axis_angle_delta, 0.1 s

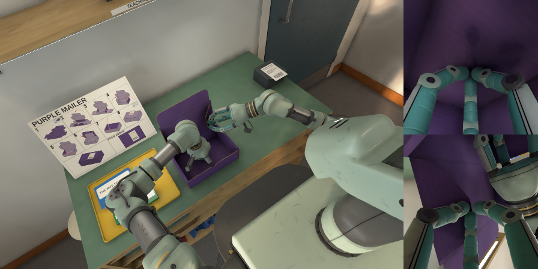R 521 -75 983, 49 79 -38, -46 60 65, 5, tips 0 -11 146, 10 7 147, -8 5 146. L 486 -1 839, 3 -20 -98, 44 88 -17, 6, tips 0 10 146, 10 -6 147, -9 -6 147. Base. Camera 51 164 1670, 54 -21 -82, -53 -84 -13

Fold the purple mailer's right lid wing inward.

right position: 1.9 1.0 0.0; rotation: 0.29 -0.18 -0.94 6.1; gripper: 0.7; thumb: 0.0 0.0 0.0; index: 0.0 -0.2 0.0; middle: -0.2 0.3 0.2
left position: -0.1 0.0 -0.8; rotation: -0.47 0.88 0.00 0.3; gripper: 1.5; thumb: 0.0 1.3 0.5; index: 0.0 0.0 0.0; middle: 0.0 0.0 0.1
base: 0.0 0.0 0.0
